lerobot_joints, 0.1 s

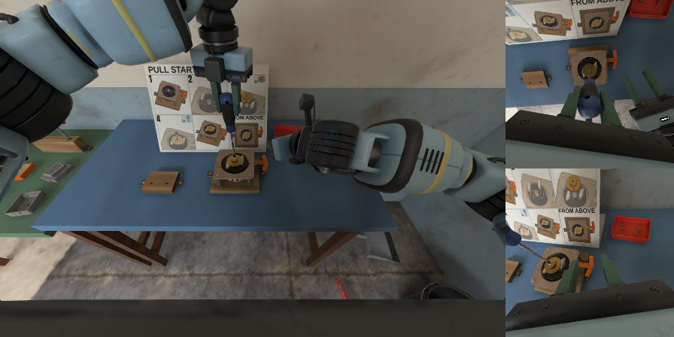R joints 105 37 -78 122 -144 75 65, 563 -72 156, 74 28 -62, 35 -94 0, 40. L joints 132 12 -82 67 99 -104 -141, 577 58 256, -1 -1 -100, -31 -95 1, 33. Torso joints 375. Base. Head 0 50. Camera 203 0 472, 64 0 -76, 0 -100 0
{"right_j1.pos": 104.9, "right_j2.pos": 36.8, "right_j3.pos": -77.7, "right_j4.pos": 122.3, "right_j5.pos": -144.5, "right_j6.pos": 75.3, "right_j7.pos": 65.5, "right_grip.pos": 36, "left_j1.pos": 132.4, "left_j2.pos": 12.1, "left_j3.pos": -82.4, "left_j4.pos": 67.3, "left_j5.pos": 98.6, "left_j6.pos": -104.1, "left_j7.pos": -140.7, "left_grip.pos": 30, "t1.pos": 374.7, "forward.pos": 0.0, "left.pos": 0.0, "turn_left.pos": 0.0, "pan.pos": -0.1, "tilt.pos": 49.9}

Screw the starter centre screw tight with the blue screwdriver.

{"right_j1.pos": 104.9, "right_j2.pos": 36.8, "right_j3.pos": -77.8, "right_j4.pos": 122.3, "right_j5.pos": -144.5, "right_j6.pos": 75.3, "right_j7.pos": 65.5, "right_grip.pos": 36, "left_j1.pos": 132.8, "left_j2.pos": 11.9, "left_j3.pos": -82.2, "left_j4.pos": 66.9, "left_j5.pos": 98.8, "left_j6.pos": -104.6, "left_j7.pos": -135.3, "left_grip.pos": 22, "t1.pos": 374.7, "forward.pos": 0.0, "left.pos": 0.1, "turn_left.pos": 0.0, "pan.pos": 0.0, "tilt.pos": 49.8}
